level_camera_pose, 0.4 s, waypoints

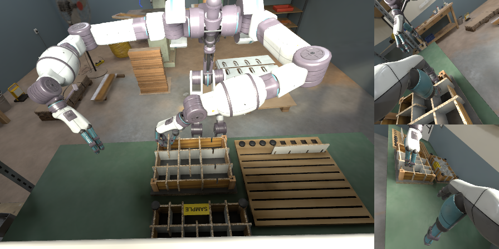R -456 585 512, 0 100 0, 75 0 -66, 119, tips 21 -14 152, 30 130 154, 6 130 155. L -127 660 548, -7 100 -1, 100 7 -3, 1, tips 22 -48 153, 29 -69 154, 6 -69 155. Base. Camera 772, -4 71 70, 100 6 0
R386646378500600500575500434119t500500500i500500500m500500500 L468665387493600499600507497001t500500500i500500500m500500500 B500500500

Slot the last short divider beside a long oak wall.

L468668387493600499600507497000t501488496i500507497m500505498
